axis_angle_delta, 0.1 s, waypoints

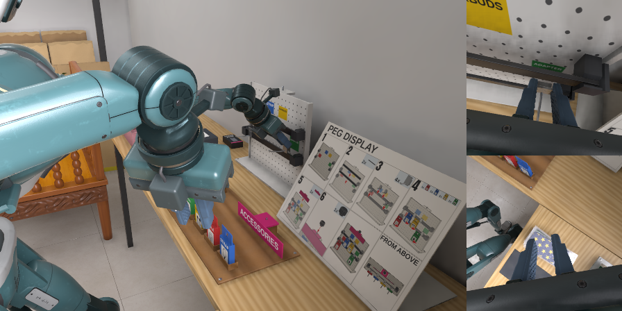R 306 -354 308, 25 34 -91, 79 -61 -1, 22. L 734 165 164, 68 5 -73, 9 -100 1, 21. Base. Camera 196 -765 574, 34 85 -39, 93 -37 0

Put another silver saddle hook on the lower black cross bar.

right position: 0.1 0.0 0.0
left position: 0.1 0.0 -1.6; rotation: 0.19 -0.98 0.01 1.1; gripper: 0.0
base: 0.0 0.0 0.0
